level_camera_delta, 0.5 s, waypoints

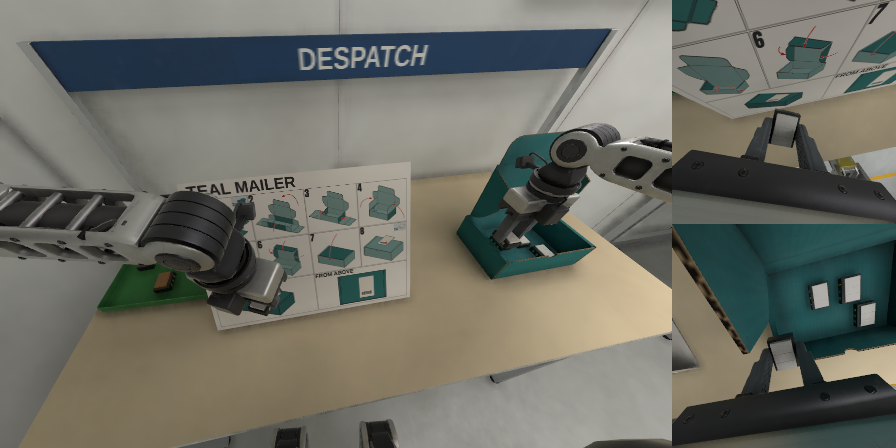R 386 375 331, 0 100 0, 98 0 18, 33. L -126 362 177, 4 99 17, 97 1 -25, 33. Base. Head -3 46. Camera 1310, 0 72 70, 100 0 0

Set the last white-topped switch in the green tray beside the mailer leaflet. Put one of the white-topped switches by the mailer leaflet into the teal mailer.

R600555515500500499487 L650530500500471499487 E500500
